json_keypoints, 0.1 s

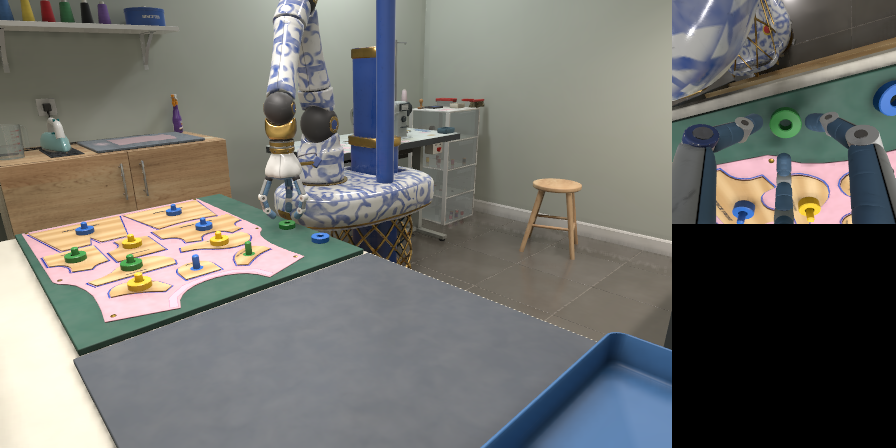R 295 152 54, 0 0 -100, 71 71 0, 53, tips 0 -34 146, 30 17 147, -30 17 147. Base. Camera 910 1082 386, -61 -73 -32, -76 65 -3
{"arm": {"points": [295.5, 152.3, 174.4, 269.7, 126.0, 54.5, 321.1, 177.5, 54.3], "thumb": [0.0, -34.2, 146.3], "index": [29.8, 17.2, 146.6], "middle": [-29.9, 17.2, 146.7]}, "base": [0.0, 0.0, 0.000]}

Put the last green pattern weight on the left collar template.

{"arm": {"points": [296.2, 153.8, 153.2, 272.3, 130.1, 33.4, 318.7, 176.6, 32.9], "thumb": [0.0, -30.2, 146.3], "index": [25.8, 15.2, 146.6], "middle": [-25.9, 14.2, 146.7]}, "base": [0.0, -0.1, 0.000]}
